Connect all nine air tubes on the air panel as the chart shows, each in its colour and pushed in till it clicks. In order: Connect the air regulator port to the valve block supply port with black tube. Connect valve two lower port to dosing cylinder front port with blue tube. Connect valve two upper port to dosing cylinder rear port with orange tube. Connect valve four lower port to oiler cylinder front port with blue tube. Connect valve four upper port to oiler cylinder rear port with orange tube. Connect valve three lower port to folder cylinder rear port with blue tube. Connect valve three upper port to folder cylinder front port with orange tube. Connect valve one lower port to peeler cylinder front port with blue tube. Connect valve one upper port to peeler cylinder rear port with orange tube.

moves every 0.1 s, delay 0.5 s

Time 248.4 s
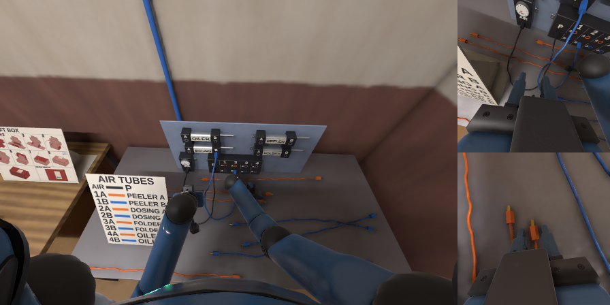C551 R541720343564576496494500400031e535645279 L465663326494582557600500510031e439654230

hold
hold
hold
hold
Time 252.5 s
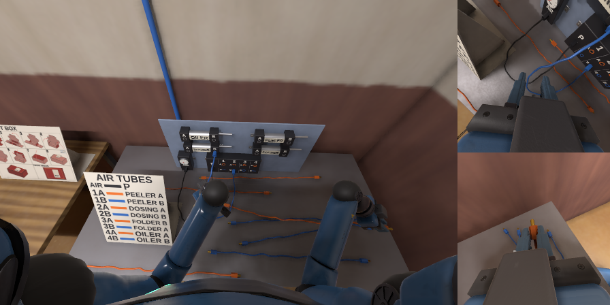C552 R633661294575561474468500405016e557656242 L473669330470586542581500558031e450655247

hold
hold
hold
R502501498500500500500
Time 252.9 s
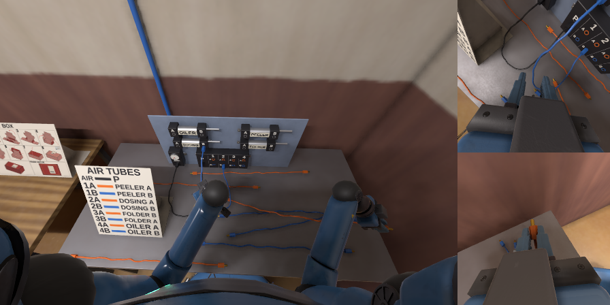C551 R632662295575562475468500405016e553656245 L471668331470585542581500558031e447656250

hold
hold
hold
hold
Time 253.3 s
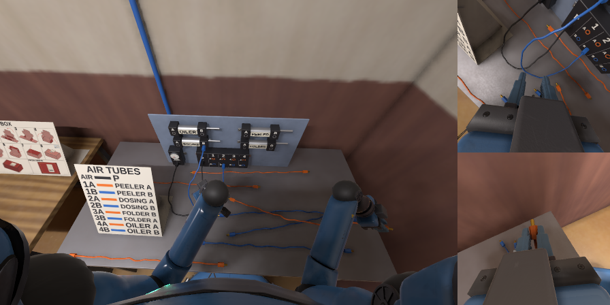C552 R633661294575561474468500405016e557656243 L473668330470586542581500558031e450656248

hold
hold
L510501502501496499500
L521504505502492498500
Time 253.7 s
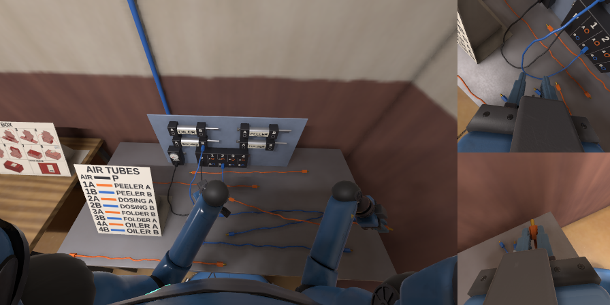C551 R632661294575561475468500405016e555656244 L472668331470586542581500558031e448656249

L530508508503488497500
L536513510504486495500
L538518510502485495500
L538523508500484496500
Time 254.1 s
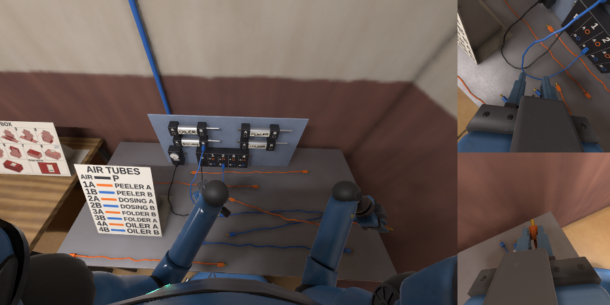C551 R633661294575561474468500405016e556656243 L472668330470586542581500558031e449656248

L534527506498484497500
L529530505496484498500
L523531504494485500500
L519533503494487502500
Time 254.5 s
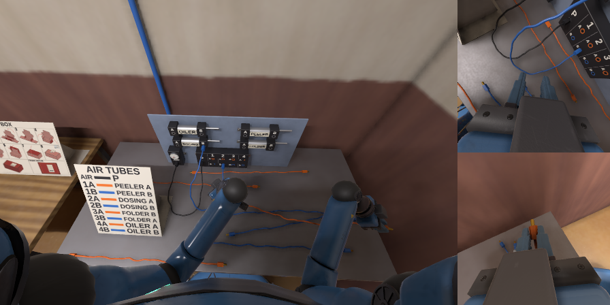C551 R633661294575561475468500405016e555656243 L487673334467585540568493573031e455655255

L516536502496490501500
L513536502498492500500
L509530501500494499500
L505521500500497499500
